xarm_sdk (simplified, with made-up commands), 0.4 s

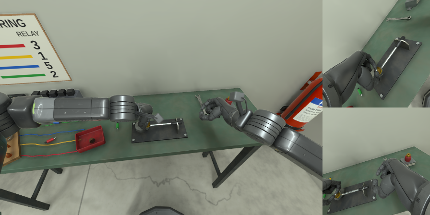R 455 -136 1001, 26 72 -64, 94 -34 0, 5, tips 17 33 106, 18 62 108, 7 44 74, -10 41 66, -21 39 59. L 448 76 923, 0 0 -100, -96 28 0, 1, tips 17 -35 106, 18 -59 108, 7 -44 68, -9 -40 60, -21 -39 54. Head 2 45. Camera 86 2 1405, 69 2 -72, 3 -100 0
right.set_servo_cartesian([454.7, -136.0, 1001.2, 179.8, -49.9, 70.1])
right.set_gripper_position(45)
right.move_thumb(17.5, 32.6, 106.3)
right.move_index(17.9, 61.5, 107.9)
right.move_middle(6.5, 43.8, 74.4)
right.move_ring(-10.0, 40.6, 65.6)
right.move_little(-21.4, 38.9, 59.2)
left.set_servo_cartesian([447.6, 76.5, 923.2, -180.0, -0.1, -106.4])
left.set_gripper_position(10)
left.move_thumb(17.0, -35.2, 106.1)
left.move_index(18.4, -58.8, 107.9)
left.move_middle(6.7, -43.8, 67.8)
left.move_ring(-9.4, -40.4, 59.9)
left.move_little(-20.9, -39.2, 54.3)
head.move(1.8, 44.6)

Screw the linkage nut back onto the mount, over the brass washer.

right.set_servo_cartesian([454.8, -136.1, 1001.5, 179.8, -49.9, 70.1])
right.set_gripper_position(44)
right.move_thumb(17.4, 32.7, 106.3)
right.move_index(18.2, 61.2, 107.2)
right.move_middle(6.5, 43.9, 74.6)
right.move_ring(-10.0, 40.6, 65.7)
right.move_little(-21.3, 39.3, 59.1)
left.set_servo_cartesian([448.9, 75.0, 922.2, -179.8, -0.4, -144.2])
left.set_gripper_position(5)
left.move_thumb(19.1, -50.1, 97.1)
left.move_index(21.2, -43.7, 97.9)
left.move_middle(6.7, -43.8, 63.8)
left.move_ring(-10.4, -41.4, 56.9)
left.move_little(-20.9, -40.2, 52.3)
head.move(1.7, 44.6)
